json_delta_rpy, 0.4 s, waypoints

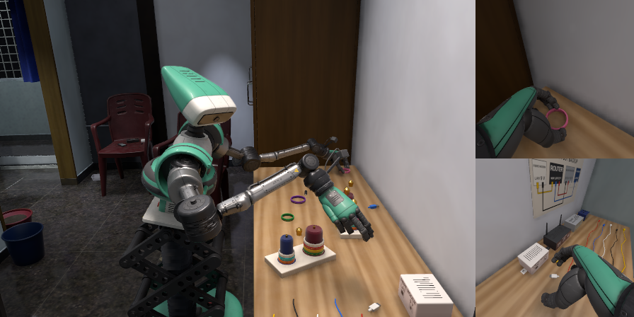R 587 -422 204, 47 16 -87, 32 -95 0, 65, tips 14 7 124, 24 86 126, 7 87 125, -10 40 66, -21 39 59. L 759 487 27, 52 -24 -82, -52 -85 -8, 43, tips 16 -18 124, 23 -72 125, 7 -80 125, -10 -41 58, -21 -40 53. Base. Camera 313 -1359 742, -5 94 -33, 100 4 -4

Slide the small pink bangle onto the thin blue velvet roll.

{"right": {"position": {"x": -0.3, "y": -0.4, "z": 0.1}, "grip": 0.68, "thumb": {"thumb_x": 0.1, "thumb_y": 0.0, "thumb_z": 0.6}, "index": {"index_x": 0.0, "index_y": 0.2, "index_z": 0.0}, "middle": {"middle_x": 0.0, "middle_y": -0.2, "middle_z": 0.0}, "ring": {"ring_x": -0.1, "ring_y": -0.1, "ring_z": -0.9}, "little": {"little_x": 0.3, "little_y": -0.1, "little_z": 0.1}}, "left": {"position": {"x": -22.2, "y": -46.8, "z": 56.1}, "rotation": {"roll": 0.1, "pitch": -0.1, "yaw": -5.0}, "grip": 0.29, "thumb": {"thumb_x": -1.0, "thumb_y": -6.9, "thumb_z": -0.9}, "index": {"index_x": 0.0, "index_y": -0.9, "index_z": 0.0}, "middle": {"middle_x": -0.2, "middle_y": 8.1, "middle_z": -1.0}, "ring": {"ring_x": 0.0, "ring_y": -1.4, "ring_z": -2.2}, "little": {"little_x": 0.0, "little_y": -1.0, "little_z": -2.0}}}
